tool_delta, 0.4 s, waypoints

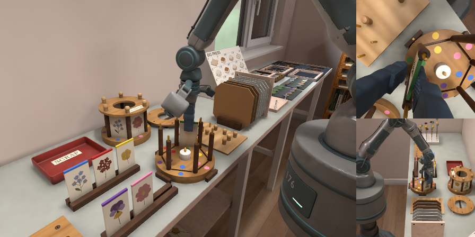R 44 387 746, 1 100 1, -17 1 -99, 16. Base. Camera 496, 1 43 90, 100 -2 0

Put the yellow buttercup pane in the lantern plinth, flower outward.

R500500499500500500493 B500500500
